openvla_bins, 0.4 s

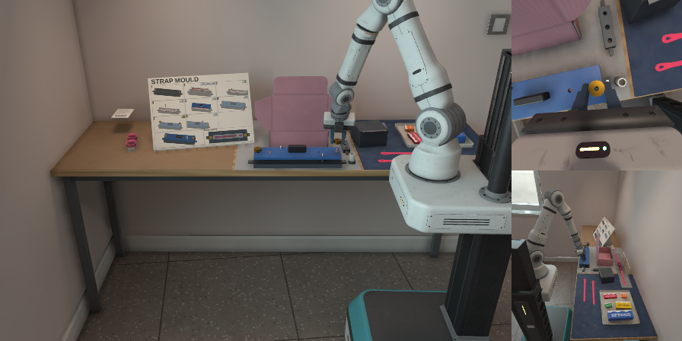R 311 -115 1859, 6 69 72, 99 6 -13, 29. Base. Camera 839, -1 -89 -45

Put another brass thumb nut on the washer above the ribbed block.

128 133 131 129 130 128 41 128 128 128
